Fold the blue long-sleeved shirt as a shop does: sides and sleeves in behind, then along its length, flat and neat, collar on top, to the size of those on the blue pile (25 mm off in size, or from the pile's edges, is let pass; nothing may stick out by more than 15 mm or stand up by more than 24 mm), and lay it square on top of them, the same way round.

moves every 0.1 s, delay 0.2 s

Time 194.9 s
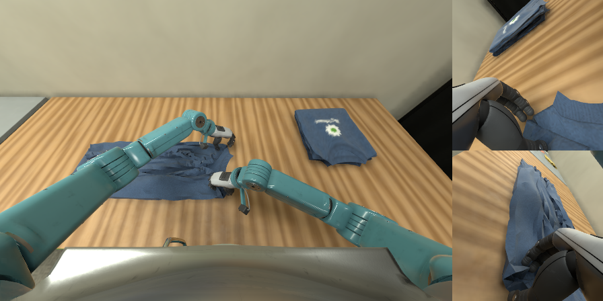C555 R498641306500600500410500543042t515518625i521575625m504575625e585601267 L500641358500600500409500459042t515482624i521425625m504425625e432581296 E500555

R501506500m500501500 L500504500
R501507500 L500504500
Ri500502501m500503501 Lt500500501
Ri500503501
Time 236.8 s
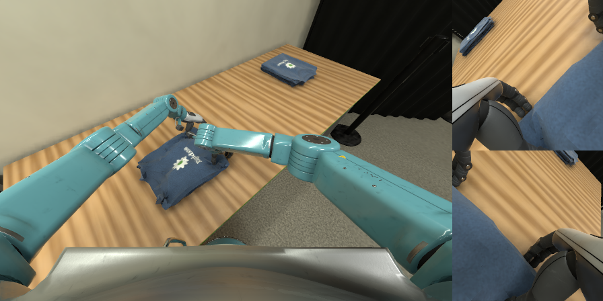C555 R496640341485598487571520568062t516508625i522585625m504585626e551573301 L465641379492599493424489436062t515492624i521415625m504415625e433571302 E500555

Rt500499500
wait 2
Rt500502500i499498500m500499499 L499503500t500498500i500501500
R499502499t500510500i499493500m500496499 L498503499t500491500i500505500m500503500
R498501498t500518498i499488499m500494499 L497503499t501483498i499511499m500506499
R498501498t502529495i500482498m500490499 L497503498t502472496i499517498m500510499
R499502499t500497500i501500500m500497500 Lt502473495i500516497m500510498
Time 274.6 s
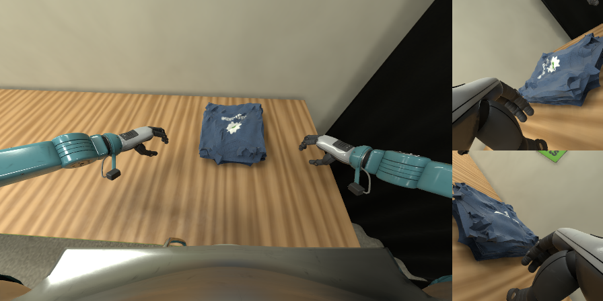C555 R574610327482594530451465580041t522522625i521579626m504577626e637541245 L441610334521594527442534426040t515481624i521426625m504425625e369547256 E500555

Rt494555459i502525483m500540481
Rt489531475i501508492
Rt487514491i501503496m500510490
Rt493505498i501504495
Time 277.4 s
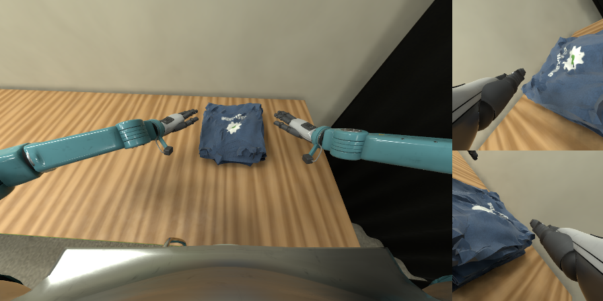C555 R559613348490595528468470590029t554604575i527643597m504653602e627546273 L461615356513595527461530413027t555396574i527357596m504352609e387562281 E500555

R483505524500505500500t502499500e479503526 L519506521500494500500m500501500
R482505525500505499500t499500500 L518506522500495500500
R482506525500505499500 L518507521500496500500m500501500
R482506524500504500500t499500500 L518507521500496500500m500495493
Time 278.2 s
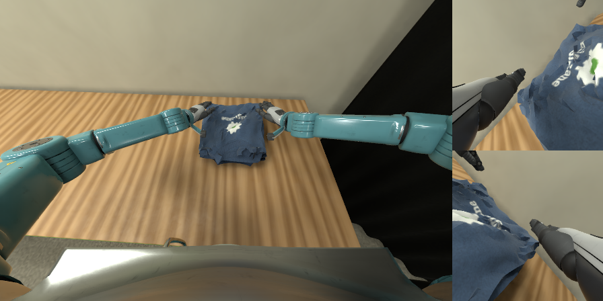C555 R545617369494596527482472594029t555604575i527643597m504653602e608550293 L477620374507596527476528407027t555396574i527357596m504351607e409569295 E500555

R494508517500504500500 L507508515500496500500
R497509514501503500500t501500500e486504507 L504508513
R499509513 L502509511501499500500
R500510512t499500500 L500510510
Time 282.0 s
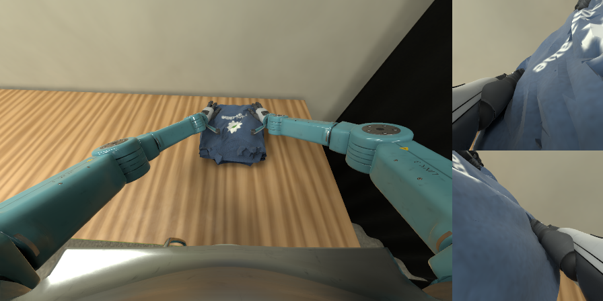C555 R541638393496595532489468594030t555604574i527644597m504653602e583566302 L482640397506594534485534407030t555396574i527357596m504346600e441576300 E500555

L501501503501500500500
hold
hold
Rt500500499m499500500 L500500500
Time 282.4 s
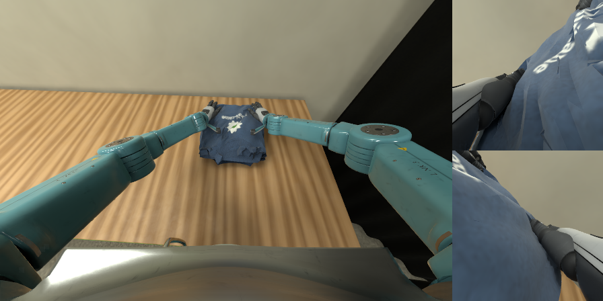C555 R541638393496595532489467594029t555604574i527643597m505653602e582566302 L483640398506594534485535407030t555396574i527357596m504346602e445575300 E500555

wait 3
Rt499501501
Rt497501501 Lt499500500
L500499500t498499500
L500496499499501501500t498499500
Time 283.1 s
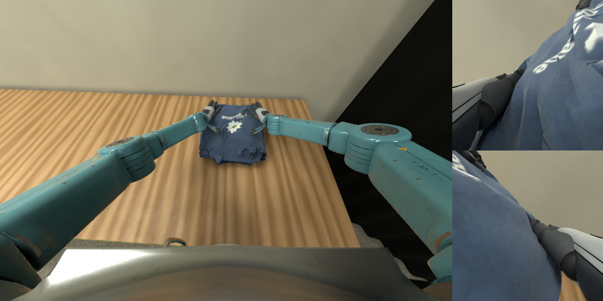C555 R541638393496595532489467594029t555604574i527643597m504653602e582566302 L483640398506594534485535407030t555396574i527357596m504346602e445575300 E500555

L500491498498501501500t497499500
Rt499500500i500501500 L500486495496502501500t500500501e480490505
R500501500 L500484492495502501500t502501500
Rt499500500 L501486490495502501500t503501500
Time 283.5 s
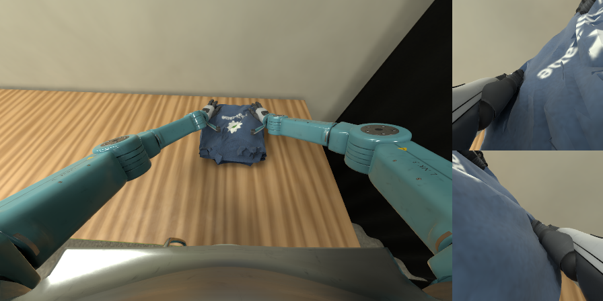C555 R541638393496595532489467594028t553605574i527643597m504653602e582566302 L483637397505594533484533407028t552395574i527357596m504346602e442574301 E500555

Rt499500500 L502488487495503501500
Rt498500500i501500500 L503490483495503501500
L503492480495502501500
Rt500500501 L505493478495501501500
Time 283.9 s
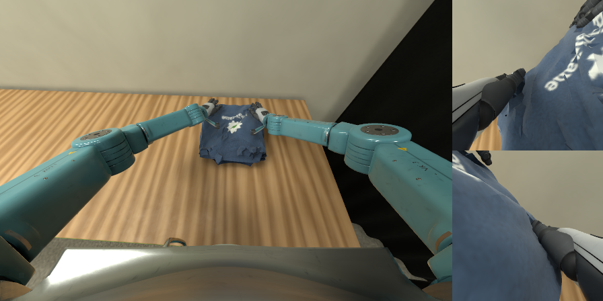C555 R541638393496595532489467594029t551605574i527645596m504653602e582566302 L484631391505597525480525405030t556396574i527357596m504346602e431570302 E500555

Ri500500499 L505495478495501500500
L505497479495502500500
Rt499500500i499498501 L503499483496502501500e491496500
L502502487
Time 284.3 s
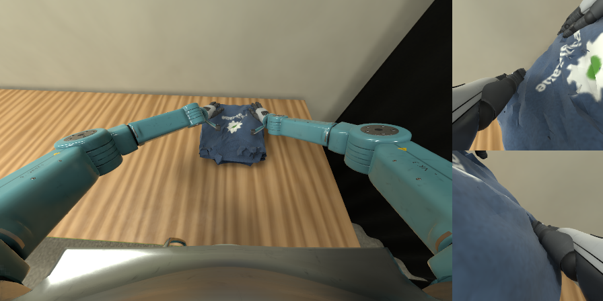C555 R541638393496595532489467594029t551605575i527644596m504653602e582566302 L485629383504598519478520404030t556396574i527357596m504346602e426570301 E500555

Ri500498502m501500500 L502505489498500501500
Rt499500500 L501510491
Ri500499502 L501511493499500500500
Rt499501500 L500510496
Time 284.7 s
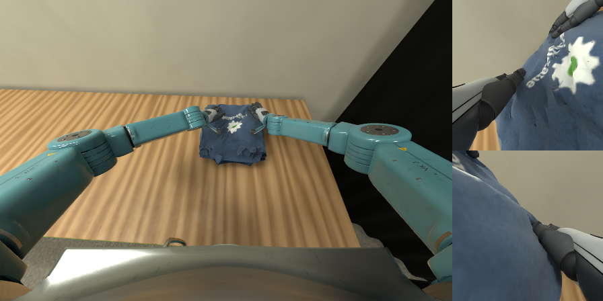C555 R541638393496595532489467594028t551605574i527643597m505653602e582566302 L486631377503599516477516404030t556396574i527357596m504346602e423570301 E500555

Rt498501500 L500507498
Rt499500500
Rt501499500
hold
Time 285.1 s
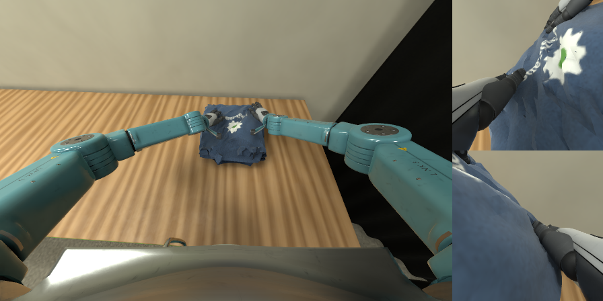C555 R541638393496595532489467594027t549606574i527643598m505653602e582566302 L486634375503599515476516404030t556396574i527357596m504346602e424572300 E500555

Rt499500500i500501500
Rt498501500
hold
hold
Rt501500500i500499500
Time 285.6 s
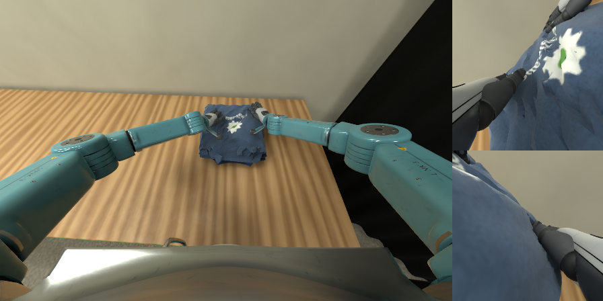C555 R541638393496595532489467594028t549605574i527644597m505653602e582566302 L486634375503599515476516404030t556396574i527357596m504346602e424572300 E500555

Ri500500499
Rt501499500i500499500
Rt501499500
Rt500499500m499500500
Rt501500501
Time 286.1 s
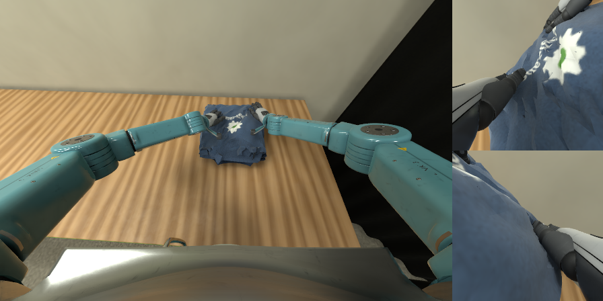C555 R541638393496595532489467594028t550605574i527643596m505653602e582566302 L486634375503599515476516404030t556396574i527357596m504346602e424572300 E500555

Ri500500501
hold
hold
hold
Rt500499500 L500501500
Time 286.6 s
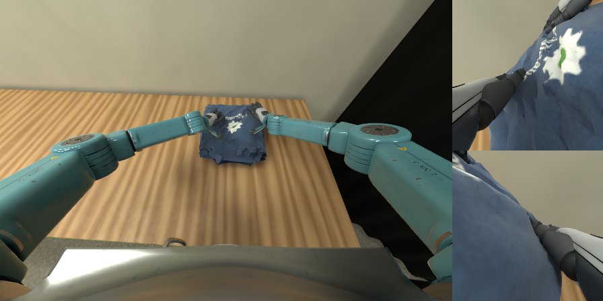C555 R541638393496595532489467594028t551605574i527644596m504653602e582566302 L486634375503599515476516404030t556396574i527357596m504346602e424572300 E500555

L500503500
Rt501499500 L500504500
Rt499500500 L501504500
Rt500501500 L501503500
Rt500501500
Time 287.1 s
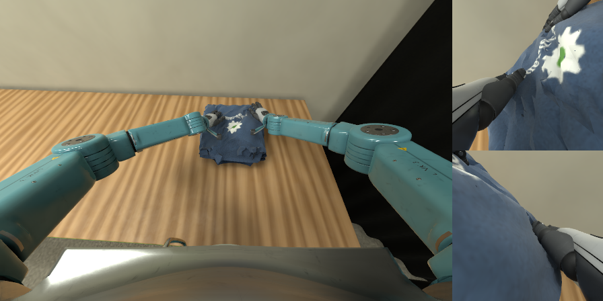C555 R541638393496595532489467594029t551605574i527644597m504653602e582566302 L486635375503599515476516404030t556396574i527357596m504346601e424573299 E500555

Rt499500500i501499501 Lm500501501
Rt500499500
Li500500501
Rt500500501 L500501500499499500500
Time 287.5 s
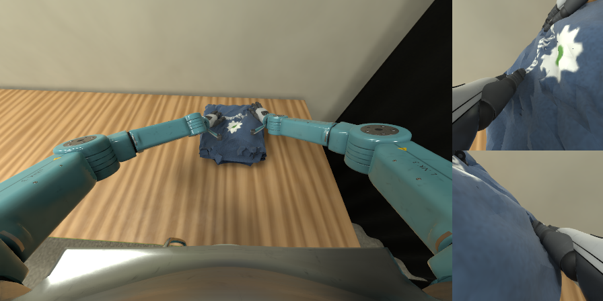C555 R541638393496595532489467594028t551606574i527644597m504653602e582566302 L487635375503599515476516404030t556396574i527356596m504346601e424573299 E500555

Rt501500500i500499500
Rt500500499
Rt500500499
Rt499500500
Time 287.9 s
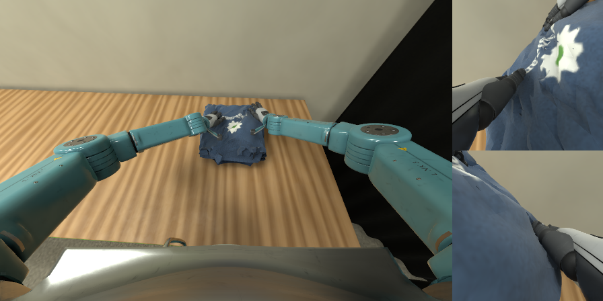C555 R541638393496595532489467594028t551605574i527643597m504653602e582566302 L487635375503599515477515404030t556396574i527356597m504346602e424573299 E500555

Rt500500501i499500501 Li500501500m500501501
hold
L499501500
L499502500500501500500
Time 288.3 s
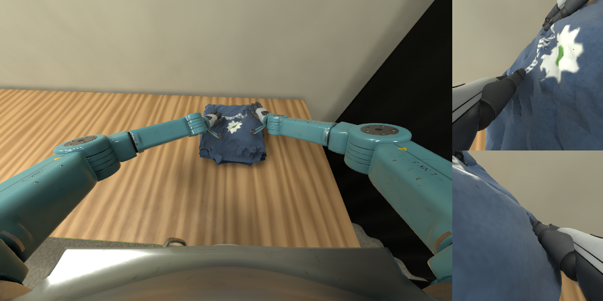C555 R541638393496595532489467594028t551605574i527643597m504653602e582566302 L487635375503599515477515404029t556396574i527357597m504347602e424573299 E500555

L500503501i499500500
L500503501
L500503501
L500502502m500501502
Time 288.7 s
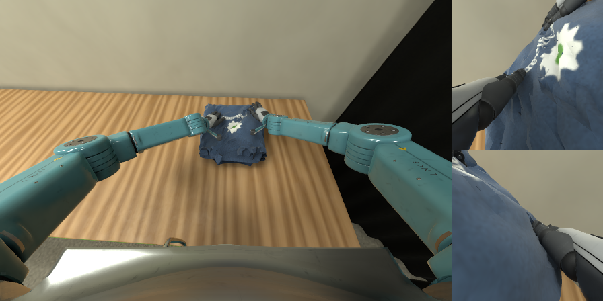C555 R541638393496595532489467594028t551605574i526643597m504653602e582566302 L486636376504599515476516404029t556396574i527357596m505346602e424573299 E500555

Li500500501
L500501503
L500501504m499502501
L500501504m499502501
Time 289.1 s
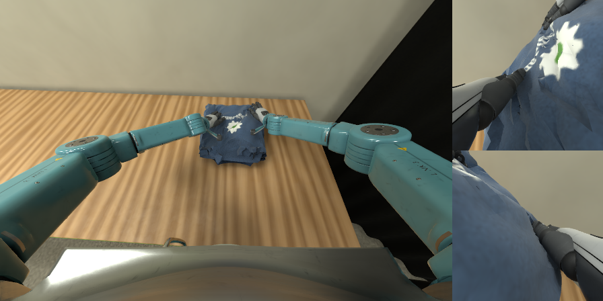C555 R541638393496595532489467594028t551605574i526643597m504653602e582566302 L486636376504599516476516404030t556396574i526356596m505346602e425573299 E500555

L500501504i501501501
L500501505
Ri501500500 L500501506
L500501506m499500501
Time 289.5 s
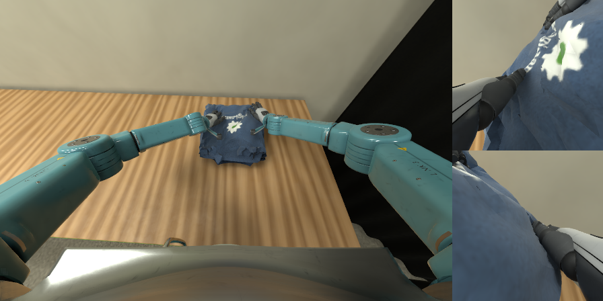C555 R541638393496595532489467594028t551605574i526643597m504653602e582566302 L486636378504599516476516404029t556396574i527357597m505347602e426573300 E500555

L500501506
L501501505
L501501504
Lm499501501
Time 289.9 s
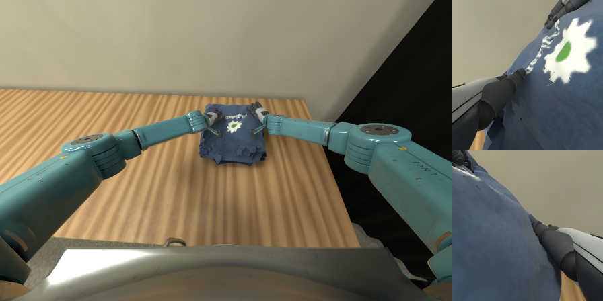C555 R541638393496595532489467594028t551605574i527644597m504653602e582566302 L487636380504599516476516404029t556396574i527357597m504346602e428573300 E500555

hold
Ri500500501
Li500500499
hold
Ri499499501
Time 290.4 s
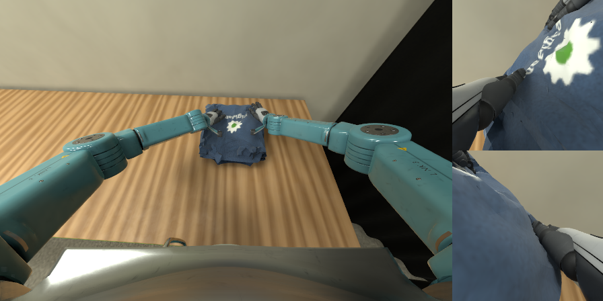C555 R541638393496595532489467594028t551605574i527644596m504653602e582566302 L487636381504599516476516404029t556396574i527357597m504347602e429572301 E500555

hold
hold
Li500500501
Ri500499500 Lm499500500
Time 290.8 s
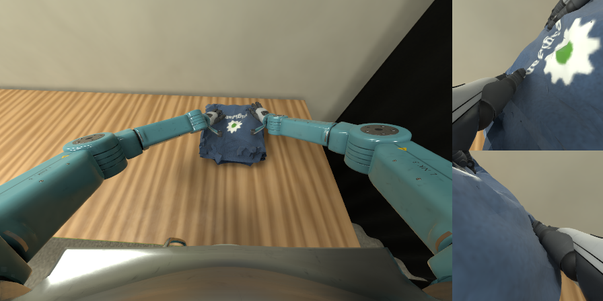C555 R541638393496595532489467594028t551605574i526644597m504653602e582566302 L487636381504599516476516404029t556396574i527357596m504347602e429572301 E500555

L500501501i500501501
L500501502i500501501m500501500
L500501504
L501501505
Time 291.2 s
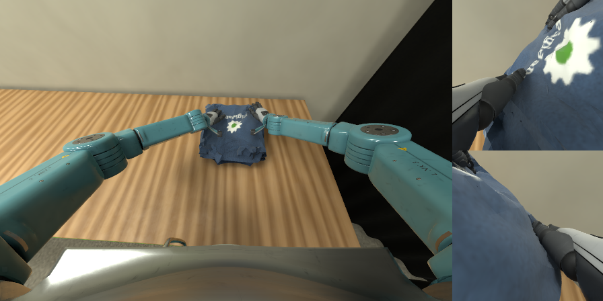C555 R541638393496595532489467594028t551605574i526643597m504653602e582566302 L487636381504599516476516404029t556396574i527357597m504346602e429572301 E500555

Ri501500500 L501501505
Rm501500500 L501501505m499500501
L501501505
Ri500500501 L501501504
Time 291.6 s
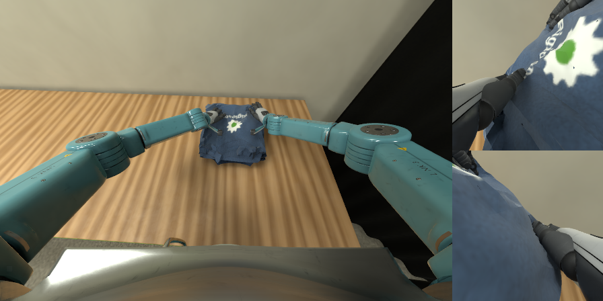C555 R541638393496595532489467594028t551605574i527643596m504653602e582566302 L487636383504599516476516404029t556396574i527357597m505347602e431572301 E500555

L501501505499500500500
L501502505
L501502504
L501501503
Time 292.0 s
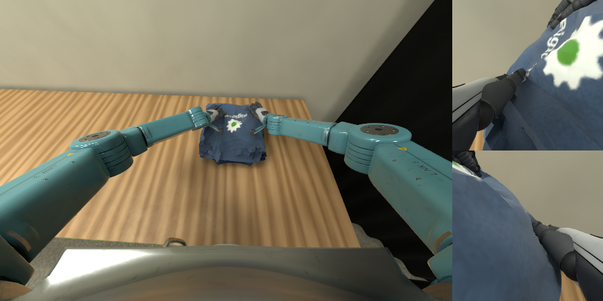C555 R541638393496595532489467594028t551605574i527644597m505653602e582566302 L487636385504599516476516404029t556396574i527357597m504347602e433571302 E500555

hold
L500502501
hold
hold
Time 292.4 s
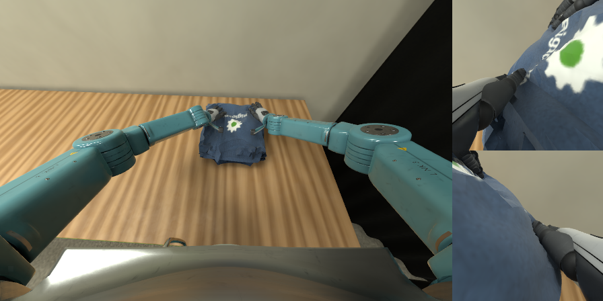C555 R541638393496595532489467594028t551605574i527644597m505653602e582566302 L488636386504599516476516404030t556396574i527357597m504347602e434571302 E500555

Lm500501501
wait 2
R500497501i499499501 L500498501
R500492500 L501494501
R500487500e506487503 L501490502
R500482500499500500500t503499500 L501486502
R500478499t504499500i501501499 L500482502500499500500e494490504
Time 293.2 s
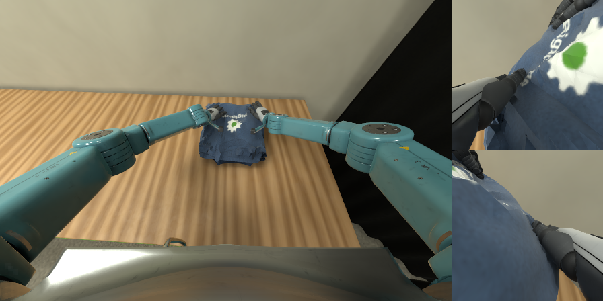C555 R542637393496595532489468594028t551605574i526643597m505653602e583565302 L488635386504599516476516404029t556396574i527357597m504347602e434571302 E500555

R501477498t504499500 L499481501m500499500e492489504
R502478497499498500500 L499481499501501499500
R504480495499497500500 L497483496502503499500
R506481488499495500500 L490483491502504499500m500499499
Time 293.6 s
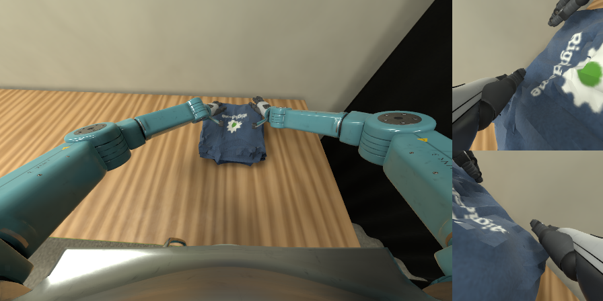C555 R542628393496595532489468594029t555604574i527644597m505653602e587559303 L488628387504599516477516404029t556396574i527357597m504347602e432567304 E500555

R510482481500494500500 L484483484502505499500m500499498
R515482474500494500500 L478484478502505499500
R518484469500494500500 L474486473502505499500m500499498
R519486466499494500500e535484479 L471487470502505499500m500499498
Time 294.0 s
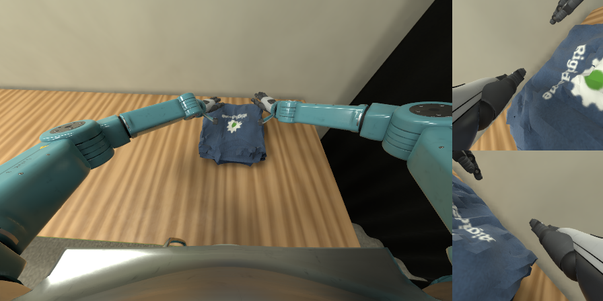C555 R544620388495595531483469593030t555604574i527644597m505653602e596552301 L484621383506598519472519406030t556396574i527357597m504346602e421565302 E500555

R519489465499493500500e533484477 L470489469502505499500m500498497
R518492465499493500500 L471492469502506499500
R518496465499494500500 L474495469501506500500m500497497
R516498466500494500500 L477496470501507500500e468489476
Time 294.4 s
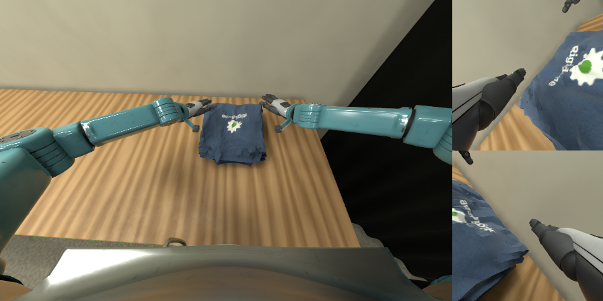C555 R552614374492595530475469592030t555604574i527644597m505653602e611546292 L473615371509597522466524409028t556396574i527357597m504349605e402563294 E500555

R515500467500493500500 L478498471501508499500e470488476
R514501467499493500500 L478499471501508499500m500498498e472488475
R514501467499493500500 L479500470500508499500m500499499
R513500466500493500500 L480498470500509499500m500499499
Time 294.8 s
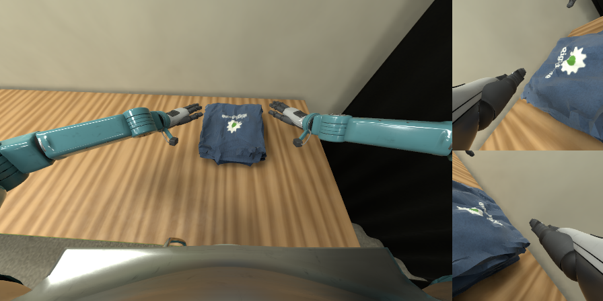C555 R559612359489595530466469589030t555604574i527644597m505653602e622545280 L462613358512596524457526414029t556396574i527357597m504346602e388560284 E500555

R513501464499494500500 L480499469500509499500
R513501463499494500500 L480499468501508499500
R513500464500493500500 L481500468501508499500
R511500467500494500500 L484500471501507499500
